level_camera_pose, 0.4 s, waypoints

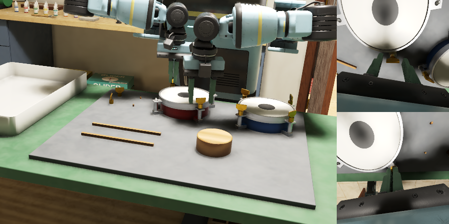R 35 401 1302, -1 100 1, -100 -1 4, 3. L 114 402 1122, 1 100 0, 100 -1 4, 47. Base. Camera 489, 2 37 93, 100 -5 0
R509600576499600501400499504003 L529600530501600500600499504047 B500500500

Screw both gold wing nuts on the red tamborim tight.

R509600575499600501446499584000 L529600530500600501554499584047
